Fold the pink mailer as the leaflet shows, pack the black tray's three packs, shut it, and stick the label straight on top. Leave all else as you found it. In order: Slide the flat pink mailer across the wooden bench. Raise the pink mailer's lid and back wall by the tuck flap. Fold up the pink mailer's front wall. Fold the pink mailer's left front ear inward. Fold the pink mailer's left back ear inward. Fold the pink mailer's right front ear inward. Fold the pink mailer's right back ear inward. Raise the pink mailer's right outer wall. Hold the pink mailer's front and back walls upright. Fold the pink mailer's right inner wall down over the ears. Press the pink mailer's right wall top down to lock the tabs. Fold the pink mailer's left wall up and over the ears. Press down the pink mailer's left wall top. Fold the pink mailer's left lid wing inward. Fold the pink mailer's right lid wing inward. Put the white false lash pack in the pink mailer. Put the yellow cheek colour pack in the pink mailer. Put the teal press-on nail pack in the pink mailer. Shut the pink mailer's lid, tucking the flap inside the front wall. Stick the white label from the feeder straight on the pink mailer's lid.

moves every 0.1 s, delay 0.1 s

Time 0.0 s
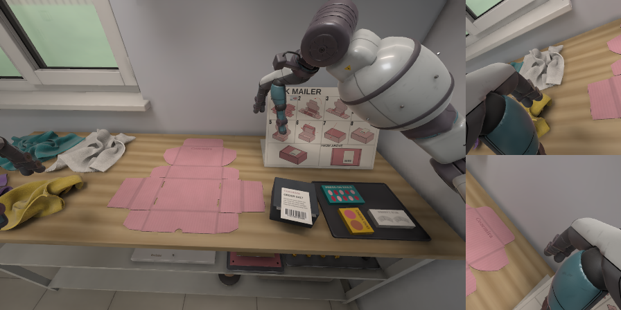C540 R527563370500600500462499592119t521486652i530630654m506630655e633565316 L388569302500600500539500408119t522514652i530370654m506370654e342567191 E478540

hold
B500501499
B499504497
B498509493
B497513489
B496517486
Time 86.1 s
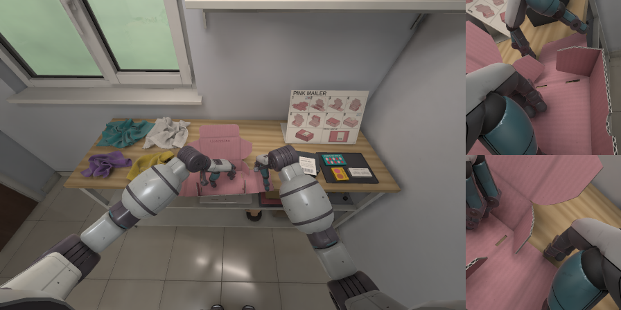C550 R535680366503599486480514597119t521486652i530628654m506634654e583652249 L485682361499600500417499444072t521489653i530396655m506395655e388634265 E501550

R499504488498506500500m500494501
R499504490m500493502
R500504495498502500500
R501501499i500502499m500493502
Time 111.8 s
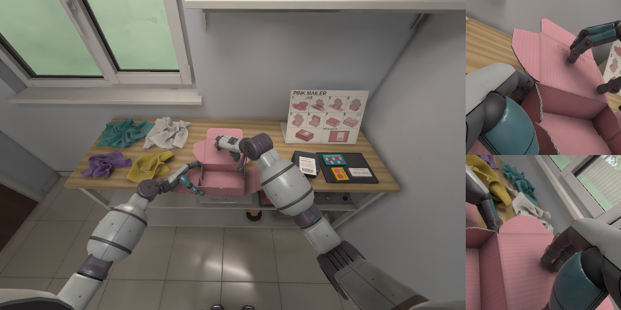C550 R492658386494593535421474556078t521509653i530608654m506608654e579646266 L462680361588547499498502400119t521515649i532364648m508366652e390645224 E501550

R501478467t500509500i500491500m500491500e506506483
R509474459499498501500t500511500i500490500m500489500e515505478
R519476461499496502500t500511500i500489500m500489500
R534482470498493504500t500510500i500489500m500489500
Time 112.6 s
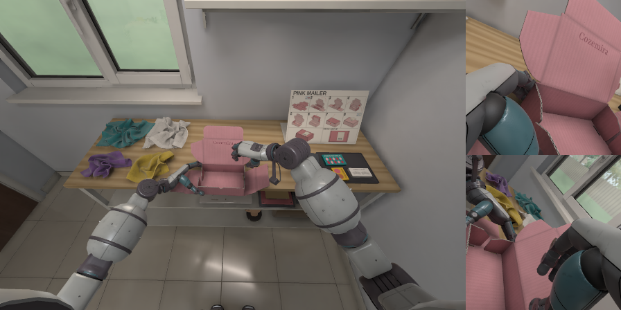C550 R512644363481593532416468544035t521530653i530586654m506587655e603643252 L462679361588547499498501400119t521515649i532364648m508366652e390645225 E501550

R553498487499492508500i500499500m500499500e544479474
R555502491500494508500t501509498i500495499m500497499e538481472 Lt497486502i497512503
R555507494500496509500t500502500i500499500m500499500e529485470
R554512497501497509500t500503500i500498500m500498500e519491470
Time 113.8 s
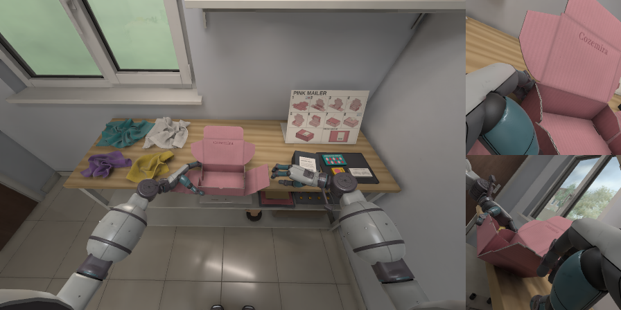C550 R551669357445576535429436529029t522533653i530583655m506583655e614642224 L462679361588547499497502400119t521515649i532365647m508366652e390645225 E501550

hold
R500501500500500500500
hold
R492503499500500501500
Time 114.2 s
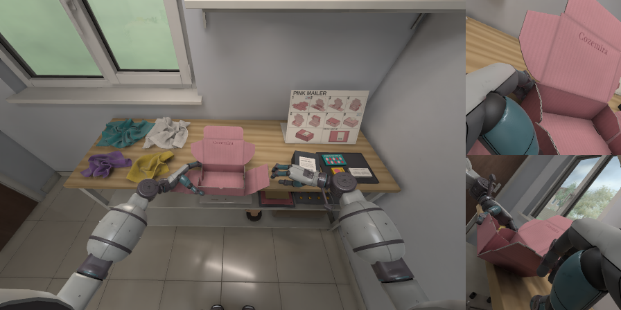C550 R551669357445576535429436529029t522533653i530583655m506583655e614642224 L462680361588547499497502400119t521515649i532365647m508366652e390645225 E501550

R478508496500501502500
R466511494501500503500
R461508495501499503500
R462498498500495503500
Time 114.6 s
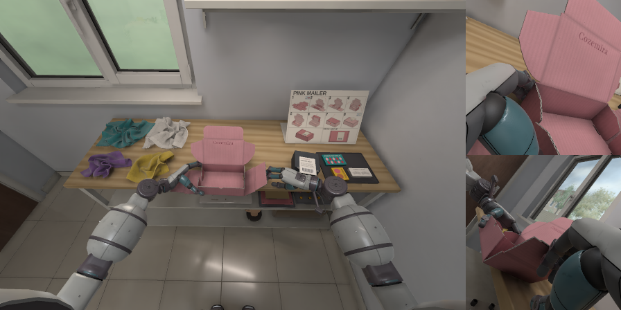C550 R541672355443574536431433528029t522533653i530583655m506583655e609645222 L462679361588547499497502400119t521515649i532365647m508366652e390645225 E501550

R466487502498491502500
R469483506497488502500
R470485507497486502500
R471490506497485502500
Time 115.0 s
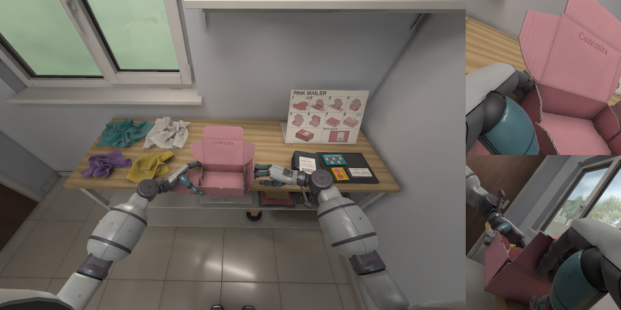C550 R527667356437573526430432521029t522533653i530583654m506583655e605647230 L462679361588547498497502400119t521515649i532365647m508366652e390645225 E501550

R472493506497485502500
R475497508496488501500
R478500510497492498500i500504501
R482502509498496497500i500508502 Lt498486503
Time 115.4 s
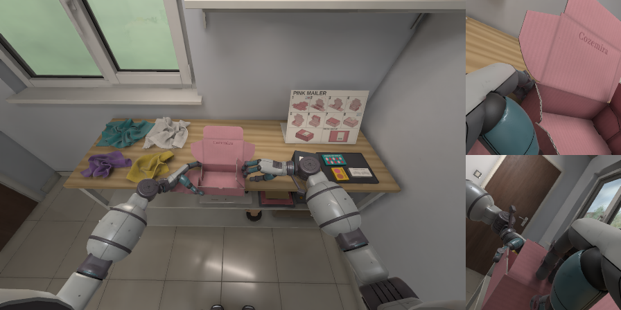C550 R516664358432573510428431510026t522533653i530577653m506583655e601646245 L462679361588547498497502400119t521515649i532365647m508366652e389645225 E501550

R490502505i500508502
Ri500506502
hold
hold
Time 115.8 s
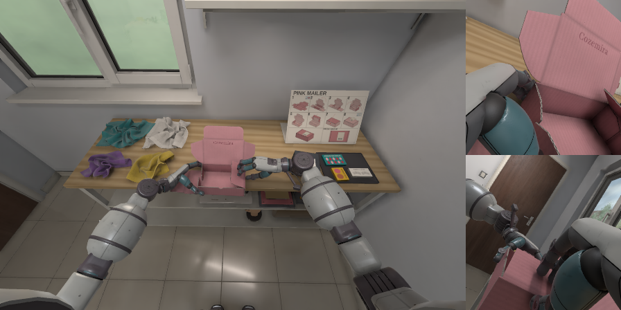C550 R512665359434574507426433509030t522533653i530586655m506583655e600645250 L462679361588547498497502400119t521516650i532365647m508366652e390645225 E501550

L500500501500500500500
hold
Ri500499500
Ri500499499 L500501500
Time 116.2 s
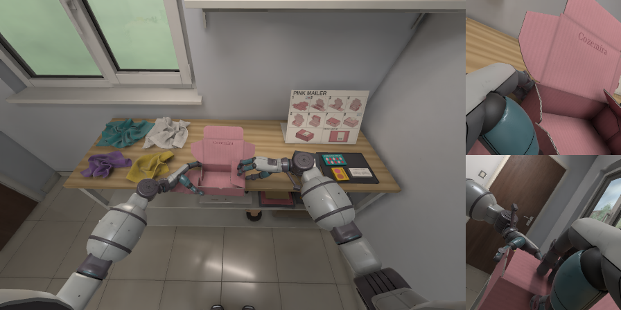C550 R513665359434574508426433509031t522533653i530586656m506583655e600645250 L462679361588547498497502400119t521516650i531365647m507366652e390645225 E501550

Ri500498499 Lt499487502i499509503m500509501
R498502500500500495500 Lt499494502i500504502m500504501
R496504501499500488500i500498499 Lt500501500i500501500m501500500
R495505501498499483500 Li500500499m500500499
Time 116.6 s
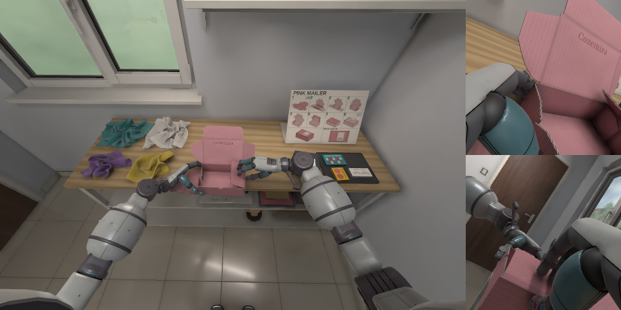C550 R512665359437577508423437509030t522533653i530585655m506584655e600645250 L462679361588547498497502400119t520516650i531364647m507365652e390645225 E501550

R495506501497499482500i500499500 Lt500500499i500500499m500499499
R496506501497500483500 Lt500500499i500499499
R495506501498500483500 Lt500502498i500498499m500498499
R495507500498500482500m500498500 Li500498499
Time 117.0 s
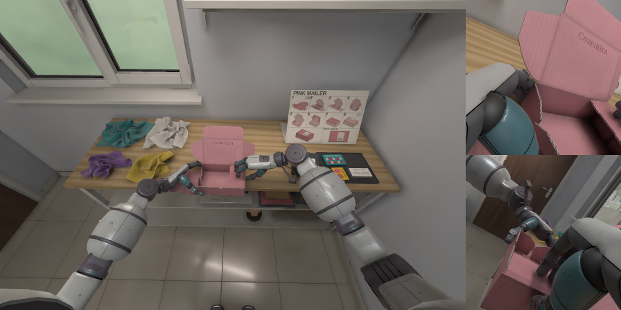C550 R511667359458591505410458511030t522533653i530583655m506584654e605640257 L462679361588547498497502400119t521518648i531363646m508364651e390645225 E501550

R495508500497500482500 Lt500502499i499498499
R496508501497500483500 Li500500499
R497508501497500483500 Lt500503499i500497499m499498498
R497510501498500484500 Lt500504498i500495498m499496497
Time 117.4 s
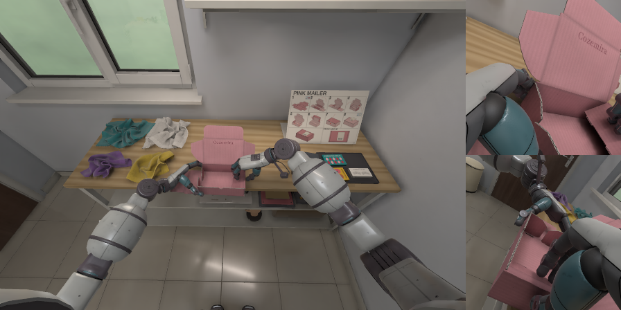C550 R510670359482598502402482512029t522533653i530583655m506584655e607636265 L462680361588547498497502400119t521520647i531361644m508362650e390645225 E501550

R497514500498500486500 Lt500504499i499494499
R498516500498500489500 Lt500503499m499498499
R499515500499500492500 Lt501502499i499497499
R500510500500500495500 Li500502502
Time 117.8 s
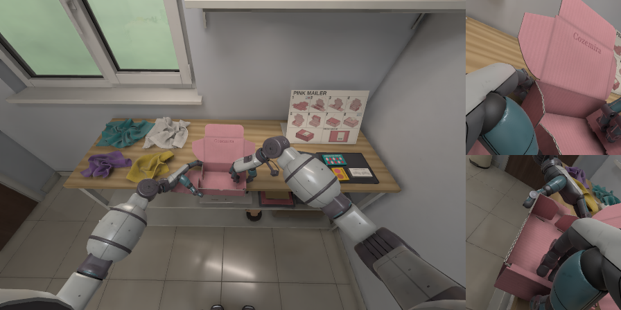C550 R510676359500600499401500512029t522533653i530583655m506583655e604634272 L462679361588547498497502400119t521525646i530355643m506358648e390645225 E501550

Li500504503
Rt500499501
Lt500497501i500500499m500501500
Lt500494503i500501500m500503501
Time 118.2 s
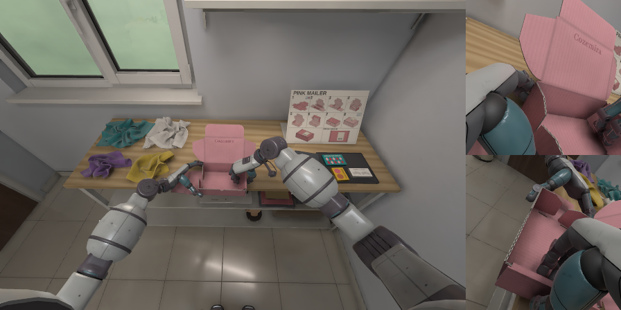C550 R510678359503600500401503512030t521532653i530583655m506583655e603634273 L462679361588547498497502400119t522526645i530357645m506358648e390645225 E501550

Rt500501500 Lt500493503i500502500
Lt500493503i500503501m500503501
L501500499499500500500
Lt500496501
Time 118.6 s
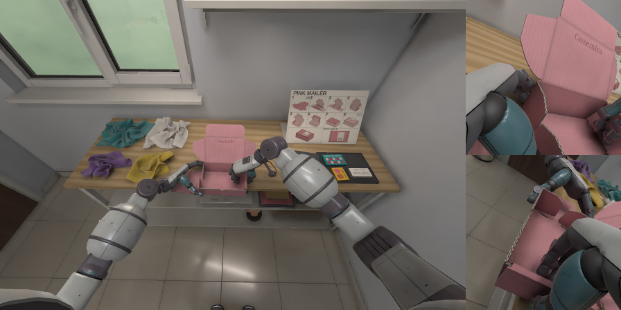C550 R510678359503600500401503512031t521532654i530583655m506583655e604634273 L462679361588547498497501400119t522520647i530358645m506361649e390645225 E501550

Rt500502499
R500501500m500500499 Lt501499500
Lt501501500i500501501
Rt500501500i500498500 Lt501502500i500500501
R501501500i500495500m500501501 Li500499500m500500501
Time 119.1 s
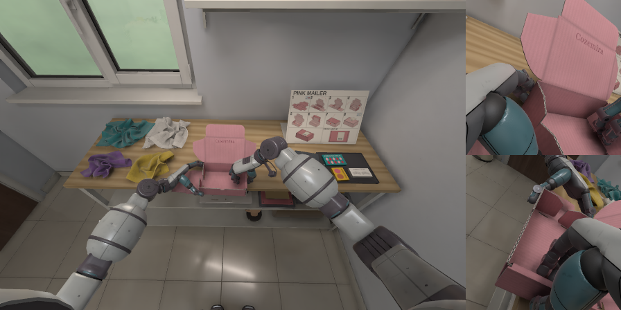C550 R510678359503600500401503512031t521532653i530583655m506583654e604634273 L462679360588547498497501400119t521519647i530358645m506361649e389645224 E501550

R502501499 Lt500502500
R503501498500500501500t500503500i500499500
R503500498500500502500t501513497i500493498m500496499 Lt500502498m500498498
R504499499500500504500t502523493i500487495m500493497
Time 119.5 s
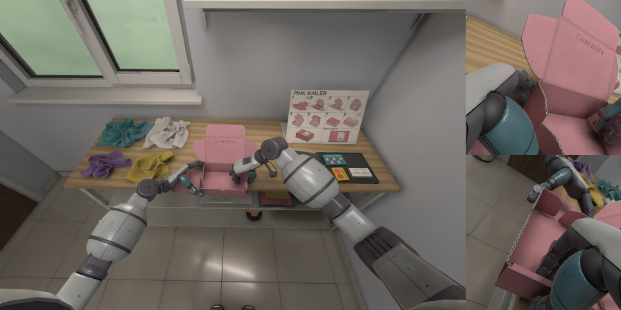C550 R511678359503600500401503512030t521532653i530581655m506584655e604634272 L462679360588547498497501400119t522522647i530357645m506361649e390645224 E501550

R505498500500500505500t503527492i500482494m500491497 Lm500498499
R506498500501500506500t502521494 Lt500498502i500501501m500502502
R505499500501500506500t502520494i499484495m500493498 Lt499495503i500503502m500504503
R503499499500500504500i499484495m500493498 Lt500493503m500504502
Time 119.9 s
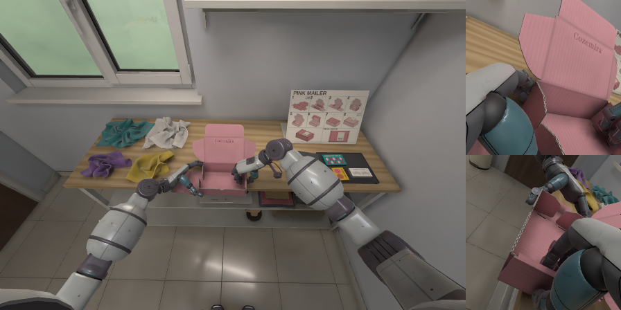C550 R513677359496600500401496512013t522544651i530576653m506579653e606634269 L462679360588547498497501400119t522524646i530357645m506360648e389645224 E501550

R500499499500500503500t501516494i499485495m501494498 Lt500496501
R499499500500500503500t501515495i500486495m501495499 Lt501498501i500501501m500500499
Rt501516495 Lt501500500i500501500
R500499500501500502500t501517494i500485495m500495499 Lt501500500i500501500m500499500
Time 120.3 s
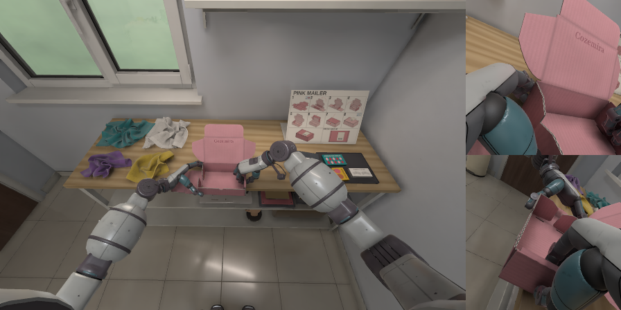C550 R513677359491600500401491512004t522547650i529571653m506574652e607635267 L462679360588547498497501400119t521521647i529358646m506363650e389645225 E501550

R500499500501500502500t501518494 Lt501500500i500501500
R500500500500500502500i499484494m500494498 Lt500501500
hold
Rt501519493i500483493m500493497
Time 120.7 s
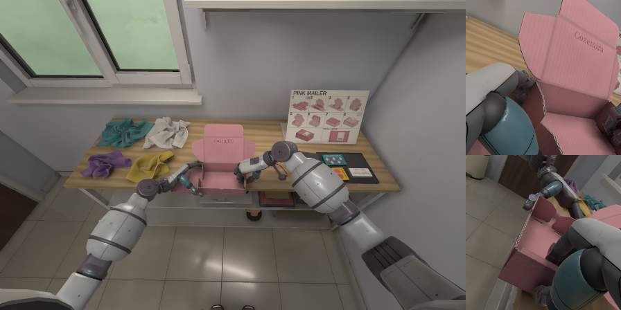C550 R513677359488599501401488512004t522548651i529571654m506574653e608635266 L462679360588547498497501400119t522522647i529357645m506362650e389645225 E501550

Li501500500
R500500500500500497500
R498502500499500490500
R496504500498500484500
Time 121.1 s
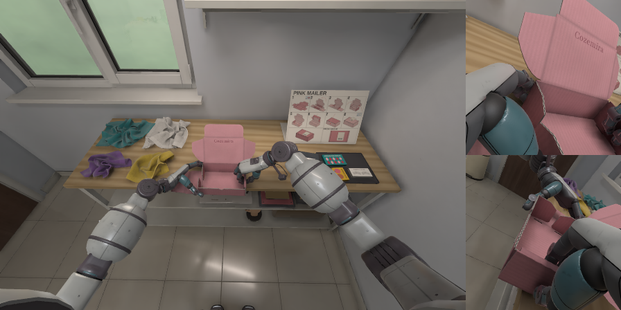C550 R513677359489599501401489512004t522547651i530570653m506573653e607635267 L462679360588547498497501400119t522523647i530357645m506362650e389645224 E501550

R495506501497500482500 L499500500
R495507501497500482500
R496507501498499483500
R498508500499499486500t501522492i499486495m500496499
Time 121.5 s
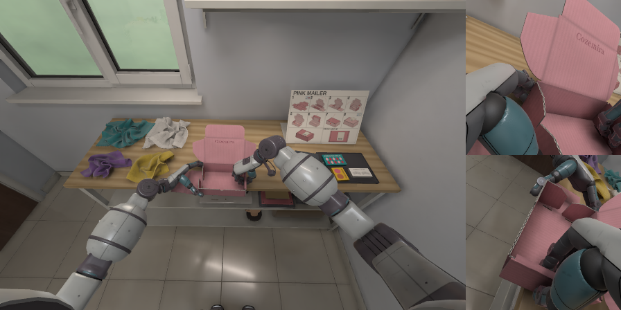C550 R513679359513599498402513512004t522546652i530569653m506572652e603632276 L462679360588547498497501400119t522523647i530357645m506362650e389645225 E501550

R500508500499500492500
hold
hold
R503505500500500506500t501522492i499489496
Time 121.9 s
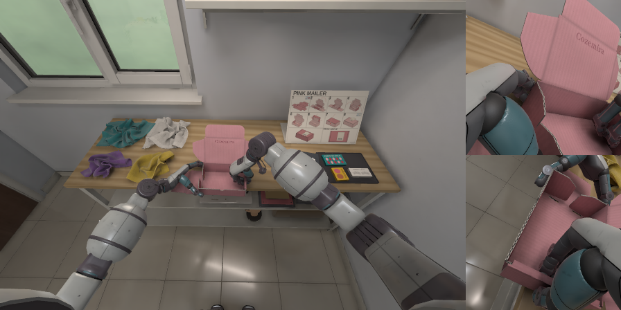C550 R512679359526597497404526512005t522544652i530568653m506571652e600631281 L462680360588547498497501400119t522523647i530357645m506362650e390645225 E501550

R504502499501500512500t500510497i500495498m500499500
R505499499501500515500t500499500i501500500m500501500
R505498500502500515500i501500500
R503498500501500511500t500499500i500500499
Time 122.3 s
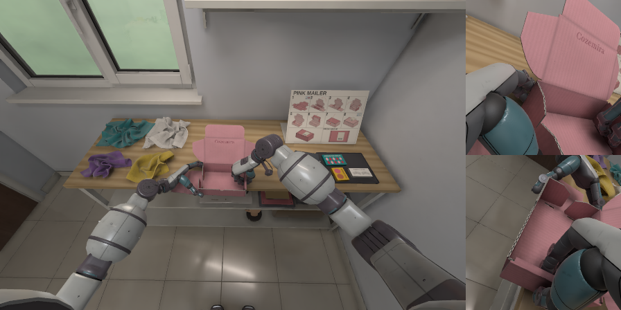C550 R512678359512599498401513512006t522544652i530569653m506572652e604632276 L462680360588547498497501400119t522523647i530357645m506362650e389645224 E501550

R501498500501500506500t500499500i499501500m500501500
R500499500500500503500t500498500i499502500m500502500 Lt500501499
R501497500500500502500t500494500i500507501m500506501 Lt500499500
R502480500500500500500t500490500i500512501m500511502 Lt500500499m500497498
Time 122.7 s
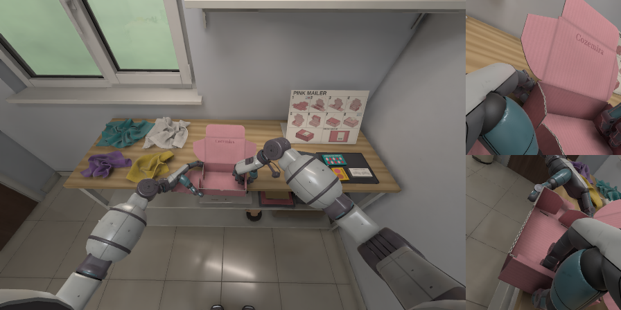C550 R513678359501600499401501512010t522541653i530571653m506573652e606633271 L462679360588547498497501400119t522523647i530357645m506362650e389645225 E501550

R503463500500500497500t500488500i500514501m500514502 Lt500502499
R510456502500498494500t500489500i500514500m500514501 Lt500501500
R517464501499495493500i500509500 Lt500501499
R517484502498495495500m500503500 Lt500501499i500502501
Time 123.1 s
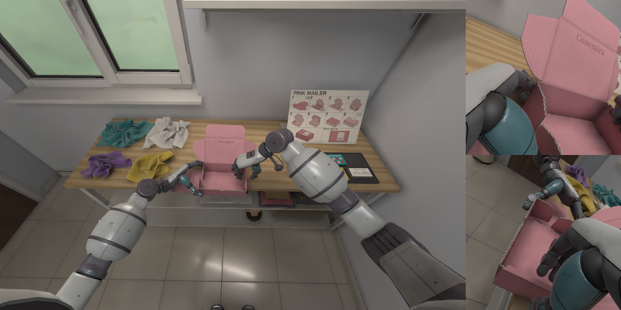C550 R515665359505600500401505511037t522529653i530586654m506588654e609629275 L462679360588547498497501400119t522524646i530357645m506359648e389645225 E501550

R513504501499496497500
R507512500499498498500
R502506500
Li500500501
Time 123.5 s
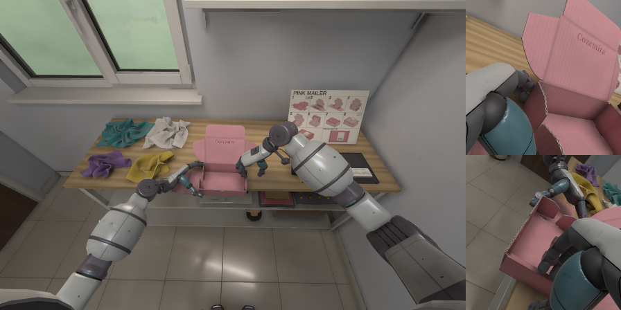C550 R521663359510599499401510505045t521526653i530591654m506591654e611626278 L462679360588547498497501400119t522525645i530359646m506359648e389645224 E501550

hold
R500500500 L500500500
Ri500501501m500501501
R500504500
R500508500 L500501500i500501500
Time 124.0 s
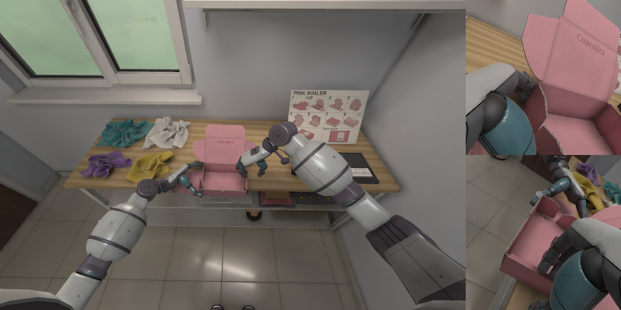C550 R520663359511599499401511505045t521525653i530591655m506591654e611626278 L462679360588547498497501400119t522525645i530358647m506359648e389645224 E501550

R500510500 L500501500499500500500
Ri500501499 L501501501
R501509500500500499500
R502508500m500504502
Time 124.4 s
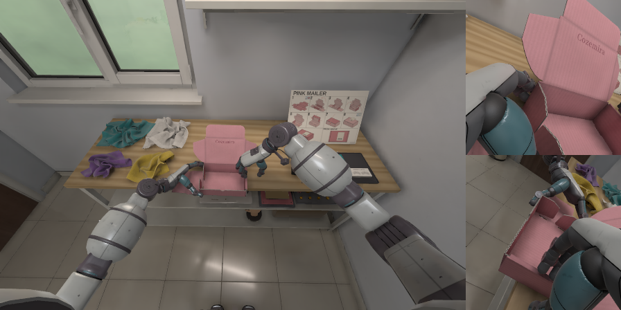C550 R520664360509600499401509505043t521525653i530589654m506589653e611626278 L462679361588547497497500400119t522525645i530358646m506359648e389645225 E501550

Ri500503501m500505503 L500500501
Rm499506504
Rm499507504
L500499502
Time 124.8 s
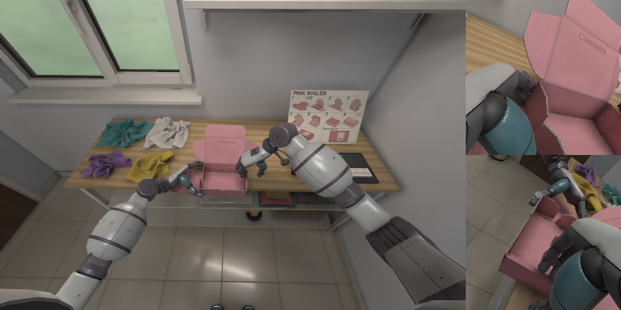C550 R520664360509600500401509505044t521525653i530592655m506588653e611626278 L462680361588547497497500400119t522525645i530359646m506359648e389645225 E501550

Rm499508504
Ri500499500m499509504
hold
Rm499510504
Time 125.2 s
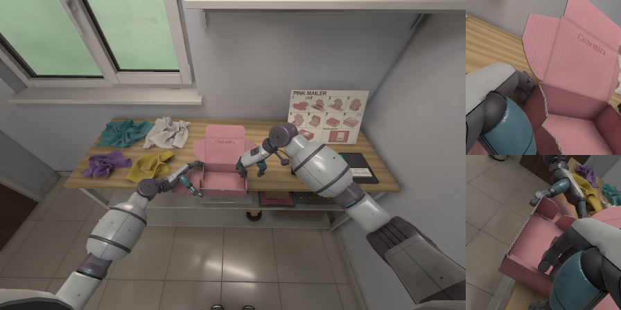C550 R520664360509600500401509505044t521525653i530592655m506589653e611626278 L462679361588547497497500400119t522525645i530359646m506359648e389645225 E501550

R500503501t500497501i500502500m499513504 Lt498503498i500497498m500497497
R495488501499504499500t500494501i500505500m499517504 Lt496505497i500494496m500494495
R487477502500509500500t500495500m500517503 Lt497505497
R477480503500514501500i500502500m500507500 Lt502503498
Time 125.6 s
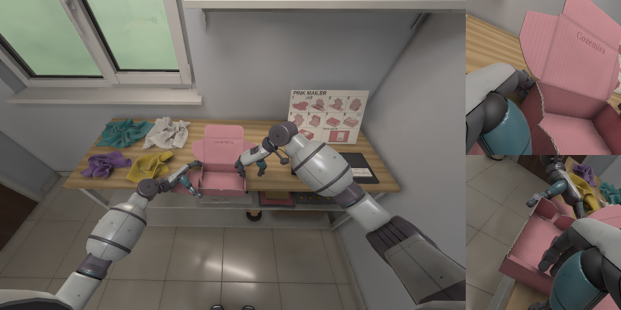C550 R519660359509600499401509509056t521521654i530595655m505602657e611626277 L462679360588547497497500400119t519529643i530355644m506355644e389645225 E501550

R470493501500518501500m501495498
R467501500501520502500m500491498
R468502501502520502500m500493498 L498500500
R468505502501520502500 L490497501
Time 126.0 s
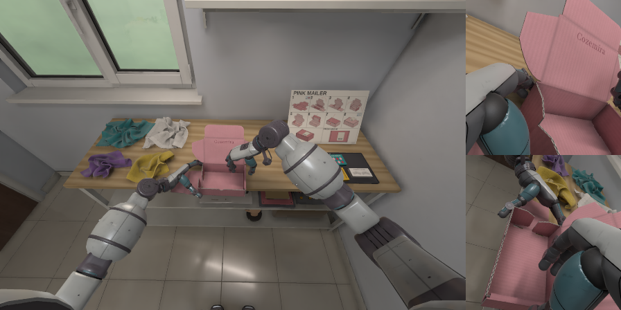C550 R507657360507600498406507534057t521520653i530596655m506599655e605630278 L462679361588547497497500400119t521530641i530353642m506353643e389645225 E501550

R471514501501518502500 L482495501500500501500
R478532500501513502500 L476491501500500503500
R487547499501507501500 L474486501500500506500
R496550499501503500500 L473481501501500510500
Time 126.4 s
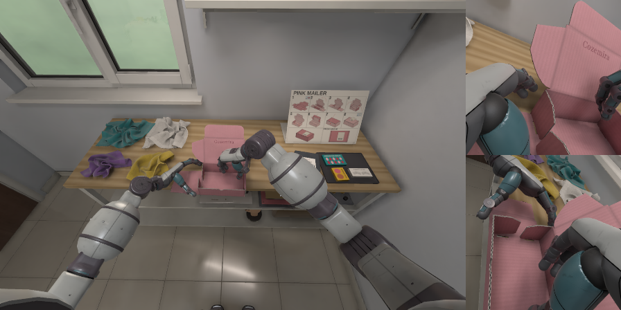C550 R496666361503600497416505554056t521520653i530596655m506597654e596637274 L454676361587550498497500400119t521531641i530353642m506353643e386642225 E501550

R500544500 L476481501501500512500
R501535499 L486488501
R500525499
R501515499
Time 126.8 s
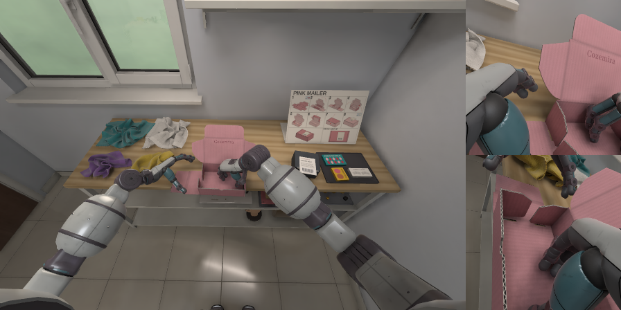C550 R495681361503600498417504556055t521520653i530594654m506596654e593641269 L446670362580560498497500400119t521531641i530353642m506353643e375636225 E501550

hold
Ri500504501
hold
Ri500505501m501501501 L500500502500500501500
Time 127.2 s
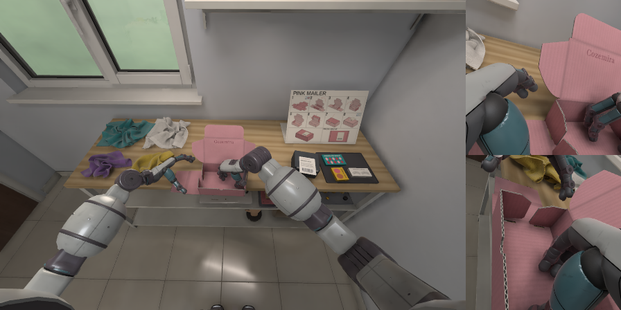C550 R495681362500600499417501556054t521520653i530593654m505596654e593641268 L446671362580560498497500400119t521531641i530353642m506353643e375636226 E501550

L499500501t501500500i500502501
Ri500506501 L492497496504502502500t501496503i500505504m500503503
L483495488511505505500t501492505i500508506m500507506
Ri500507501 L476493483515506507500t500490507i500510507m500510507
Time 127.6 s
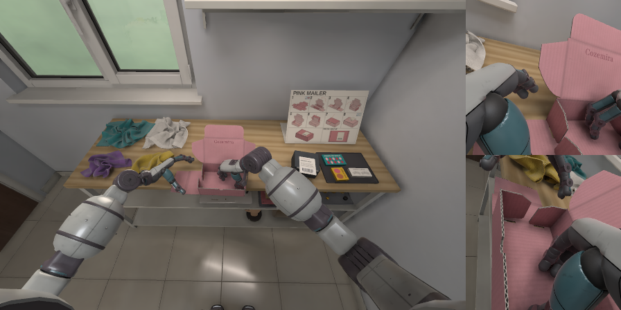C550 R495681361500600500417500556054t522520653i530594654m506596654e594641267 L443670360578562499495504400119t521529643i530356645m506354645e374635225 E501550

L475493481516506508500t500491505i500511507m500511507
Ri500508502m500501502 L475493481516506508500t500495503i500511506m500511506
L476494481516507508500t500497502i500512504m500511504
Ri500509501 L478497482515508508500t500495503i500512503m500511502
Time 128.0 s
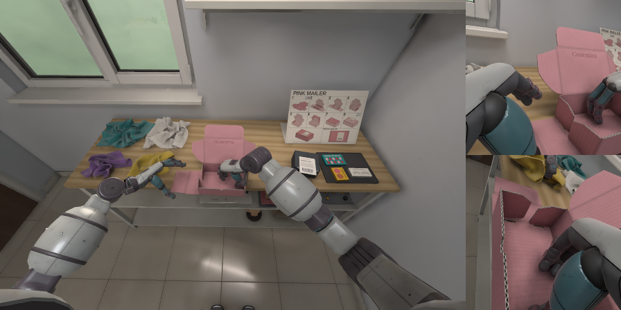C550 R495681362500600500417500556055t522520653i530594654m506596654e594641268 L433667352570571508485526405119t521519649i530369653m506368654e370632214 E501550

Ri500509501 L481500482514508508500t500493503i500509500m500511500
Ri500509501 L484504482514508508500t500490503m500505500
Ri500510501 L486507482513509509500t500489502i500498498m500504500
L490510483512510510500i500498499m500503500
